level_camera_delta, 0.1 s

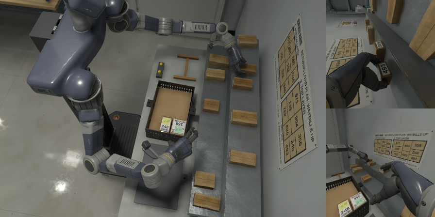R 82 999 404, 14 70 70, 85 -45 28, 96, tips 15 -11 123, 23 105 125, 7 105 125, -10 40 66, -21 39 60. L 437 1108 854, 77 63 -13, 17 0 99, 50, tips 16 -15 124, 23 -80 125, 6 -79 125, -10 -41 57, -21 -41 52. Base. Camera 1312, 0 88 47, 100 0 0

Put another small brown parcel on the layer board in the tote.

R503497511499500489500t500500500i500500500m500501500r500500500l500500500 L482467494496500505485t501486498i499508499m501508498r499499499l500500500 B500500500
